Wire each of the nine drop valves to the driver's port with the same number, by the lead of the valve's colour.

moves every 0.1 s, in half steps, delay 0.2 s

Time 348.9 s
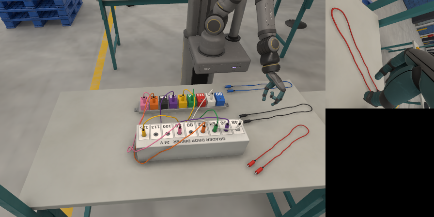C546 R607654403466590473560499420015t513520604i513559605m505536563e596560494

R500550506482540527500
R492548528484540529500
R487548537486542531500
R485550539488540529500
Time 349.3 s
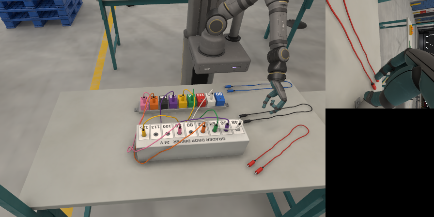C546 R607661402448581474542498409015t513520604i513559605m505536563e612572497

R488556531490532523500
R490556521495522516500
R493542512
hold
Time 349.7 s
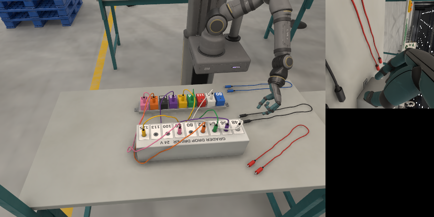C546 R605668407434572480526497403015t513520604i513559605m505536563e617578497

R496510502
hold
hold
hold
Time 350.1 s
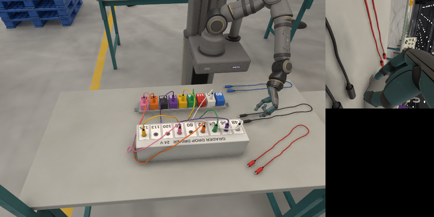C546 R604672408431571482522497403015t513520604i513559605m505536563e620583497

R488514495t500503500i500498500
R476528494t500502500i500499500
R465542492500500502500t500508499i500493499m500500498
R461548491t500502500i500497500m500501500
R461548491t500505499i500495499m500500499
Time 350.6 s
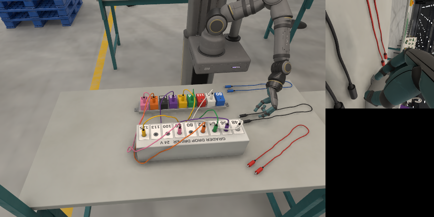C546 R603674408432571483522498403013t513522604i513558605m505536563e621584496

R465546492t500499500i500500501m500500501
R474540494t500504499i500496499
R484532497t500498500i500502500
Rt500498501i500501500
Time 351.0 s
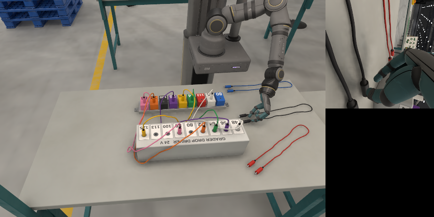C546 R598681406431570482522498403006t513526604i513553605m505536562e624592496

R496512500
Rt501499500
Rt502505499i501495499m500500499
Rt503511497i502489497m500500497
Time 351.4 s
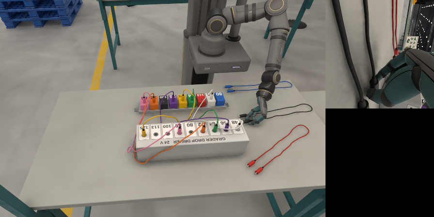C546 R596684406431570482522497403006t511526604i513553605m505536562e626596495

Rt503516495i503484495
Rm500500497
Rm500500497
Ri503484494
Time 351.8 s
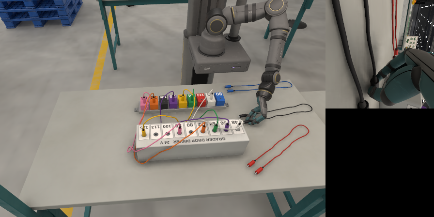C546 R596684406431570482522497403001t512530603i513552605m505537560e626596496

Rm500500497
R498504502
R498500502
R498488502i502484494m500500498
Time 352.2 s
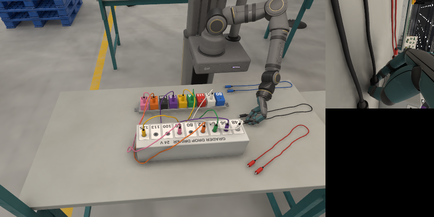C546 R596684406431570482522497403001t512531603i514552605m505537557e626596496

R498476502
R498460500
R498448500t501508498i501490497m500501498
R498452500t501504499i500494498
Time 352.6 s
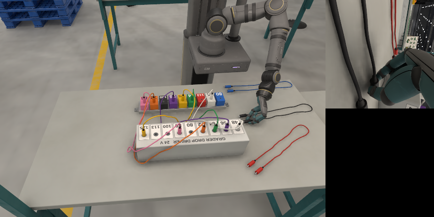C546 R596683406431570482522497403001t512530603i514551605m505537555e625595496

R498466498
hold
hold
hold
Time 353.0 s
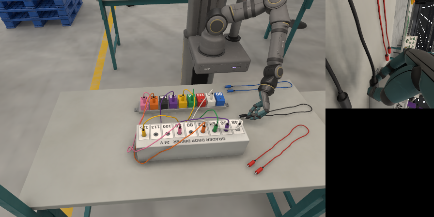C546 R596676406431570482523498403003t512529604i513551605m505538553e623588496

hold
R496472500500500498500
R492442497500502496500
R482404493503510486500
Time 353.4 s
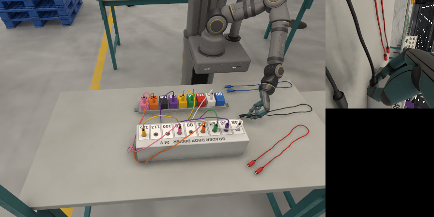C546 R596675406431570482522498403003t513528604i513551605m505538553e622587496

R473380488506518476500
R459366481506524468500
R447360478506526464500t500508498i501493498
R436362473504528464500t500509497i501491497
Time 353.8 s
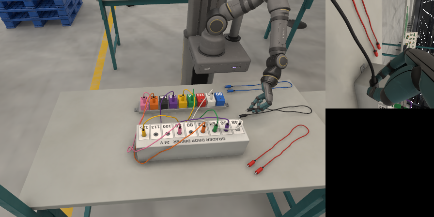C546 R593659405437577488515498401003t513528604i513551605m505538553e610571495

R426366471502528464500t501511496i502489496
R414378464502528464500t501512496i502488496
R401390459500528464500t502514495i503486495
R387408454499528464500i503485494
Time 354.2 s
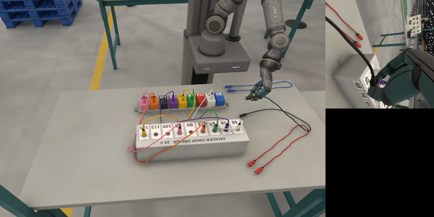C546 R583639401452588498500498400002t512529603i513551605m505538553e589557494

R375424449497528464500t501509497i501490497
R367444447497528464500t501505499i499495498
R362460444495528464500
R358478444492526465500
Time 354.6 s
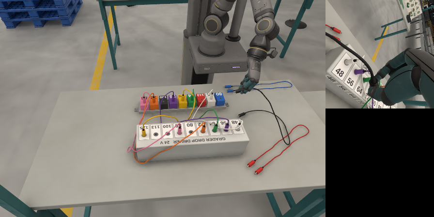C546 R566626394470595504485499401003t512529604i513551605m505538553e578554492

R356490444490526465500
R354502444488528465500
R354508444488528465500
R356520444486528465500t501507498i501493498
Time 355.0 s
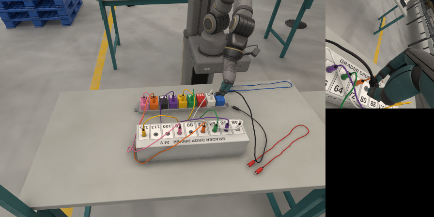C546 R545624386489599503471499404003t512529604i513551605m505538553e572556484

R357530446486528465500t501509497i501491497
R363546450484528467500t502511497i502490497
R369564453482530467500t502512496i502488496
R384586460480530469500t502514495i502487495
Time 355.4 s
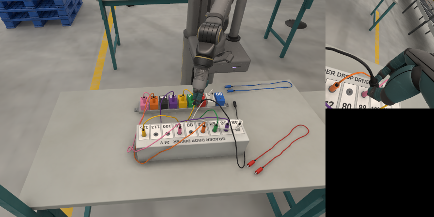C546 R524628377507600497457500410003t512529604i513551605m505538553e562563472

R400600465480528469500t502515494i502485494
R427600477484522477500
R453588485489516483500
R478560494
